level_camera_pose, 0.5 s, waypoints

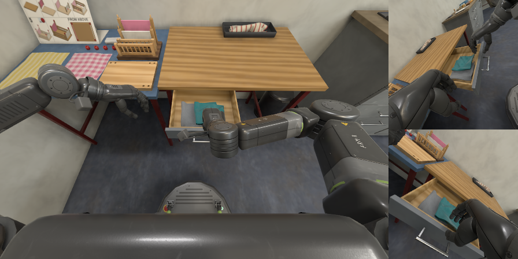R 48 459 274, -4 98 20, -2 -21 98, 28, tips 15 25 124, 21 68 125, 4 68 125, -13 69 122, -28 71 109. L -207 399 297, 18 98 -8, -76 9 -64, 29, tips 15 -25 124, 20 -69 125, 4 -69 125, -13 -69 122, -27 -71 109. Base. Head 0 54. Camera 1287, 0 87 48, 100 0 0
R512615318496598520498479598028t500500500i500500500m500500500r500500500l500500500 L448600324518598492424509436029t500500500i500500500m500500500r500500500l500500500 B500500500 E500500

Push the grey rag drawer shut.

R512615318496598521498479598028l500501500 B499501500
